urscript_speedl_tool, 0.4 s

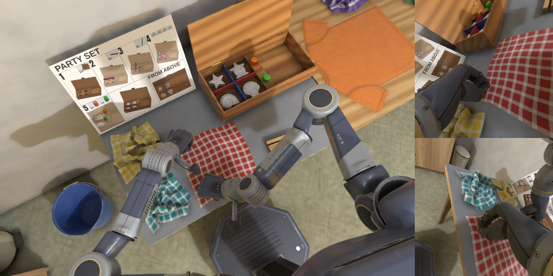R -6 909 100, -2 100 1, -97 -2 23, 0, tips 16 41 124, 24 54 126, 7 54 125, -10 40 63, -21 40 56. L -92 909 269, 1 100 2, -37 2 -93, 0, tips 16 -53 119, 25 -55 125, 5 -43 118, -10 -40 62, -22 -40 56. Base. Camera 946, -1 95 32, 100 1 0

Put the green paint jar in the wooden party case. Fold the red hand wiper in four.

speedl(in_tool([-0.029, -0.022, -0.011, 0.01, 0.01, -0.34]), a=5) # right
rq_move(201) # right
set_thumb([0.000, -0.019, 0.000]) # right
set_index([-0.002, 0.018, 0.000]) # right
set_middle([-0.001, 0.019, -0.001]) # right
set_ring([0.000, 0.000, 0.000]) # right
set_little([-0.001, 0.001, 0.006]) # right
speedl(in_tool([0.031, -0.026, -0.010, 0.00, 0.01, 0.40]), a=5) # left
rq_move(184) # left
set_thumb([-0.003, 0.025, 0.000]) # left
set_index([0.000, -0.020, 0.000]) # left
set_middle([-0.002, -0.020, 0.002]) # left
set_ring([0.000, -0.001, 0.005]) # left
set_little([0.000, 0.001, 0.006]) # left
set_base([0.000, 0.000, 0.000])
